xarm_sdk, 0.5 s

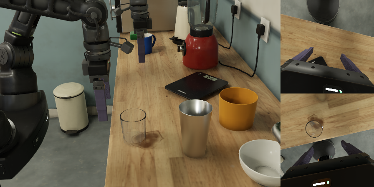R 434 -198 157, 0 0 -100, 0 -100 0, 110. L 549 198 157, 0 0 -100, 0 100 0, 110. Camera 535 -975 590, 0 89 -46, 100 -3 -5
right.set_servo_cartesian([433.8, -198.4, 157.4, -180.0, 0.1, 0.0])
right.set_gripper_position(850)
left.set_servo_cartesian([549.1, 198.4, 157.2, 180.0, 0.0, -180.0])
left.set_gripper_position(850)

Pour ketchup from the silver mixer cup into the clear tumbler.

right.set_servo_cartesian([433.7, -198.8, 157.7, -180.0, 0.1, 0.0])
left.set_servo_cartesian([563.0, 167.5, 157.4, 182.1, 4.7, -173.4])
